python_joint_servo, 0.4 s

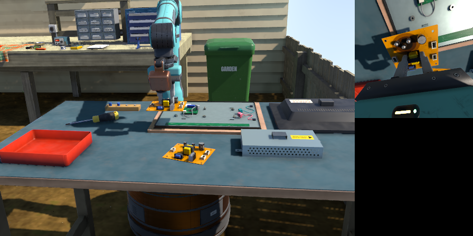R joints -6 -8 108 1 80 7, 573 52 957, -1 1 -100, 3 100 1, 31. Base. Camera 1706 240 1296, -93 -12 -33, -12 99 -4
arm.servo_j([-0.096, -0.133, 1.883, 0.009, 1.395, 0.129])
arm.gripper.move(0.031)
base.move(0.000, 0.000, 0.000)

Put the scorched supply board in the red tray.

arm.servo_j([0.112, -0.007, 1.761, 0.000, 1.384, -0.069])
arm.gripper.move(0.000)
